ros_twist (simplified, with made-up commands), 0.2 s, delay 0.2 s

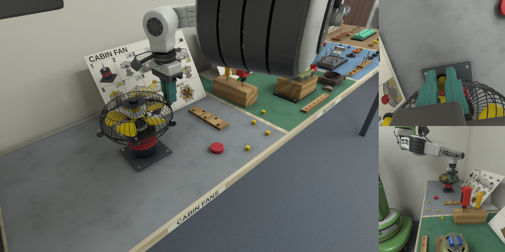R 750 -138 159, 0 0 -100, -100 0 0, 13. Base. Camera 175 215 531, 65 -48 -59, -63 -78 -7

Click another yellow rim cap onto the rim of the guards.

twist: {linear: {x: 0.000, y: 0.000, z: 0.000}, angular: {x: 0.00, y: 0.00, z: 0.00}}
gripper: {position: 0.024}
cmd_vel: {linear: {x: 0.000, y: 0.000}, angular: {z: 0.00}}
